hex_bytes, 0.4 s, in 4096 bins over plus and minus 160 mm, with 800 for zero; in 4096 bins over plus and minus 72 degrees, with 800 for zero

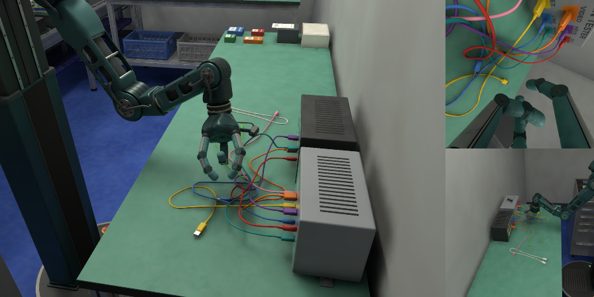R -4 534 689, 4 59 -81, -14 -79 -59, 32, tips 0 29 107, 19 11 153, -19 11 153. Base. Camera 1488, -1 56 83, 100 1 0

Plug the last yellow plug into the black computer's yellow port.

5E881BB6388C5DB8D8C90800800800800800800800800800800800800
